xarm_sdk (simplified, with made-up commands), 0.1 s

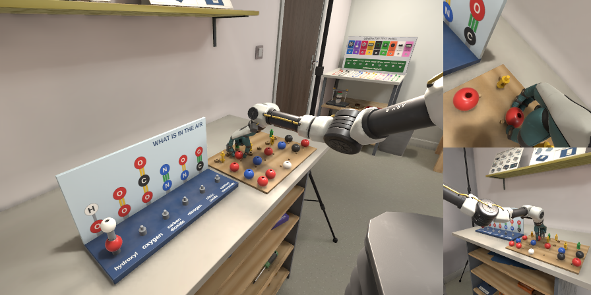R 495 -623 32, 0 0 -100, 99 -13 0, 32, tips 16 24 124, 24 71 125, 6 71 125, -10 40 64, -22 40 58. Base. Camera 280 228 520, 29 -84 -46, -95 -32 -2
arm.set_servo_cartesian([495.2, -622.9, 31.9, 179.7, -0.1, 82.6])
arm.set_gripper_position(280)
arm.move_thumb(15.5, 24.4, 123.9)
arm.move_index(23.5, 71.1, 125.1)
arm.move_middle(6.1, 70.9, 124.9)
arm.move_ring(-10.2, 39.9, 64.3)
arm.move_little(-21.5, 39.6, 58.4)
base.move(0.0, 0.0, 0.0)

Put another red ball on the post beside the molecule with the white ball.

arm.set_servo_cartesian([495.0, -622.8, 38.5, 180.3, -0.3, 82.1])
arm.set_gripper_position(136)
arm.move_thumb(18.3, 51.5, 114.3)
arm.move_index(21.5, 56.1, 121.1)
arm.move_middle(6.0, 58.3, 120.1)
arm.move_ring(-10.2, 39.9, 61.3)
arm.move_little(-20.5, 40.6, 55.4)
base.move(0.1, 0.0, 0.0)
